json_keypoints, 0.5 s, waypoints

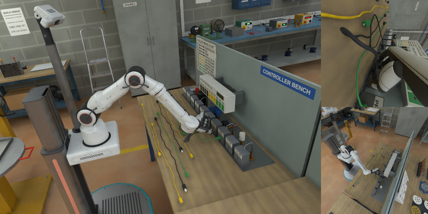R 798 -9 32, 79 0 -62, 0 100 0, 1, tips 25 52 154, 29 83 157, 9 64 88, -14 62 79, -32 60 72. Base. Camera 278 -1170 912, 15 87 -47, 97 -22 -11
{"arm": {"points": [703.5, -9.7, 105.8, 797.9, -19.9, 31.7, 797.8, 1.2, 31.7], "thumb": [25.2, 51.5, 154.1], "index": [28.5, 83.4, 157.0], "middle": [9.4, 64.4, 88.3], "ring": [-14.4, 61.8, 79.2], "little": [-31.8, 59.9, 72.0]}, "base": [0.0, 0.0, 0.000]}

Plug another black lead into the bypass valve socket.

{"arm": {"points": [713.4, -9.9, 105.6, 807.8, -20.1, 31.6, 807.9, -0.1, 31.6], "thumb": [26.2, 58.9, 151.2], "index": [27.5, 72.9, 150.9], "middle": [9.4, 64.4, 88.6], "ring": [-14.7, 62.1, 78.5], "little": [-30.8, 59.9, 71.0]}, "base": [0.1, 0.0, 0.000]}
